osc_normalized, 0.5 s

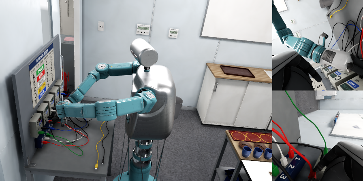R 619 115 181, 74 0 -67, 0 100 0, 3, tips 15 34 124, 16 59 126, 6 45 63. L 573 162 324, 78 -46 -43, 51 86 0, 14, tips 15 -26 125, 15 -67 126, 6 -43 74. Base. Camera 165 1412 1138, -4 -89 -46, -99 -1 10

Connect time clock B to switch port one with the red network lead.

[0.026, 0.003, 0.002, 0.031, -0.001, -0.028, 1.00, 0.000, 0.000, 0.000, 0.000, 0.000, 0.000, 0.000, 0.000, 0.000, 0.000, 0.000, 0.000, 0.000, 0.000, 0.000, 0.71, 0.000, 0.000, 0.000, 0.000, 0.000, 0.000, 0.000, 0.000, 0.000, 0.000, 0.000, 0.000]
